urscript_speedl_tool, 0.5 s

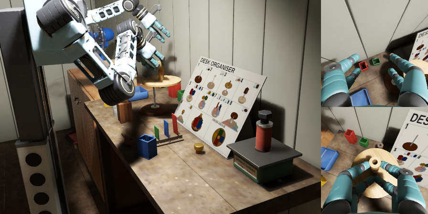R -31 327 1396, 46 77 44, 70 0 -71, 18, tips 18 -16 131, 19 18 131, -19 6 127, -19 -6 127. L 8 238 1634, 68 73 0, 0 0 -100, 65, tips 19 41 131, 19 -41 131, -19 -41 131, -19 41 131. Base. Camera 567, -2 34 94, 100 5 0

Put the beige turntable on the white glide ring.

speedl(in_tool([0.010, -0.117, 0.069, 0.14, 0.00, -0.18]), a=5) # right
rq_move(249) # right
set_thumb([0.000, -0.002, 0.001]) # right
set_index([-0.002, 0.004, 0.002]) # right
set_middle([0.000, 0.005, 0.003]) # right
set_ring([0.000, -0.004, 0.000]) # right
speedl(in_tool([0.000, 0.000, 0.000, 0.00, 0.00, 0.00]), a=5) # left
rq_move(105) # left
set_thumb([0.000, 0.000, 0.000]) # left
set_index([0.000, 0.000, 0.000]) # left
set_middle([0.000, 0.000, 0.000]) # left
set_ring([0.000, 0.000, 0.000]) # left
set_base([0.000, 0.000, 0.000])
